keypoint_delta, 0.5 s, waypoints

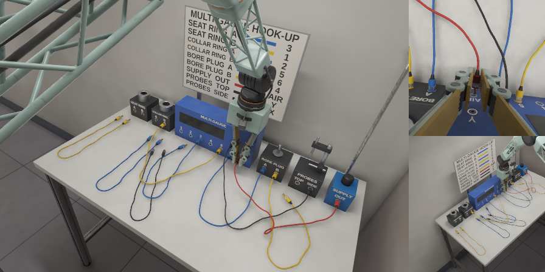R 182 680 742, -1 100 -1, -85 0 52, 13. Base. Camera 754, 5 62 79, 100 -8 0

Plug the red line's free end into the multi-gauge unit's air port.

R501521503491499508512499495 B500500500
